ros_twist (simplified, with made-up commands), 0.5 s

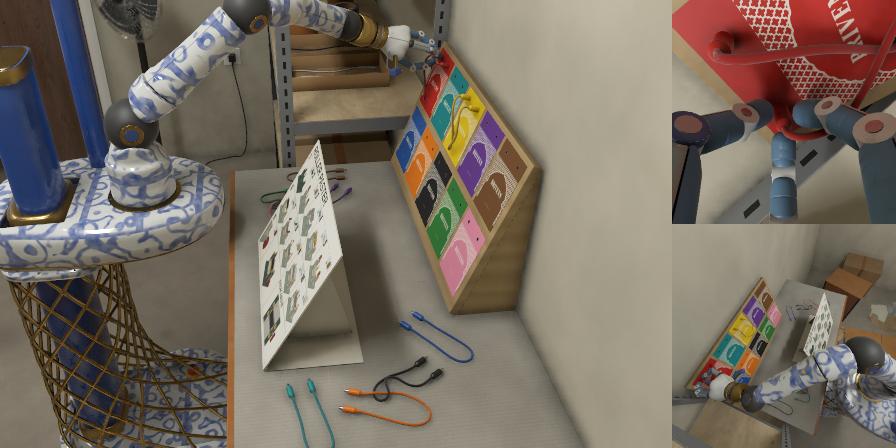R 778 288 331, 91 12 -39, -28 88 -39, 17, tips 0 -17 146, 14 8 146, -14 8 146. Base. Camera 336 -1326 963, 10 81 -57, 99 -12 -1

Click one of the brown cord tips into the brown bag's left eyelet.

twist: {linear: {x: -0.110, y: -0.022, z: 0.052}, angular: {x: 0.00, y: 0.01, z: 0.00}}
gripper: {position: 0.023}
thumb: {thumb_x: 0.000, thumb_y: 0.000, thumb_z: 0.000}
index: {index_x: 0.000, index_y: 0.000, index_z: 0.000}
middle: {middle_x: 0.002, middle_y: -0.001, middle_z: -0.001}
cmd_vel: {linear: {x: 0.000, y: 0.000}, angular: {z: 0.000}}
